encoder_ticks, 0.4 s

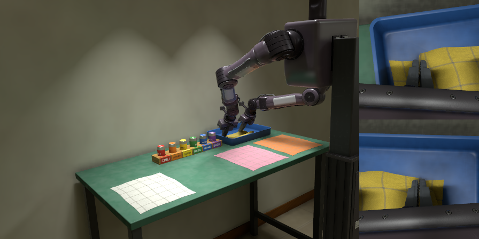R joints 19 -7 -8 62 7 -50 -6, 645 -109 848, 51 8 -85, 15 -99 0, 2. L joints 64 12 -104 55 -30 -25 111, 639 36 848, 51 -12 -85, -23 -97 0, 2. Torso joints 873. Base. Camera -822 1296 1412, 82 -53 -23, -56 -83 -6
2263,1966,1955,2757,2123,1477,1981,2,2773,2181,866,2671,1709,1768,3310,2,873,0,0,2048

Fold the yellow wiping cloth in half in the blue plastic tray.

2268,1965,1957,2747,2121,1481,1981,0,2771,2178,866,2662,1711,1772,3307,0,873,0,0,2048
